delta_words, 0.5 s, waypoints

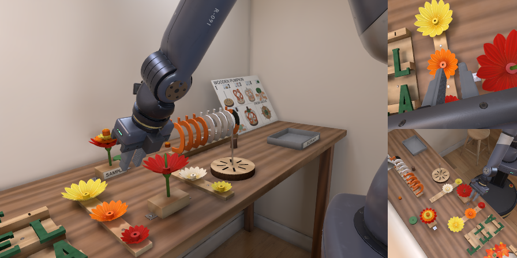R -146 204 518, -44 82 36, 68 4 73, 22. Base. Camera 1154, -1 25 97, 100 4 0

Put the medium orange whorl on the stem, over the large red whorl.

R left 36 down 55 near 35 tipaway 7 cw 12 tipleft 2
